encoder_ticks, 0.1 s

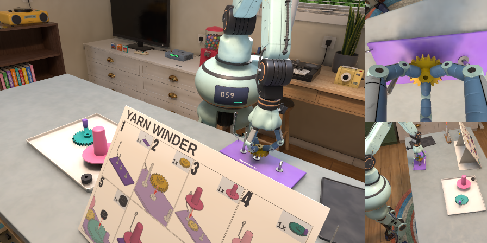R joints -8 43 106 -2 26 -6, 478 69 47, 1 0 -100, 96 27 0, 18, tips 0 -18 132, 15 7 132, -15 8 132. Torso joints 317. Base. Camera 1210 -110 515, -88 -8 -47, -11 99 4
1956,2537,3253,2029,2348,1981,18,0,-18,132,15,7,132,-15,8,132,317,0,0,2048

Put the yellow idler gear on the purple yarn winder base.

1956,2545,3252,2029,2342,1981,3,0,-11,128,6,1,125,-6,3,126,317,0,0,2048
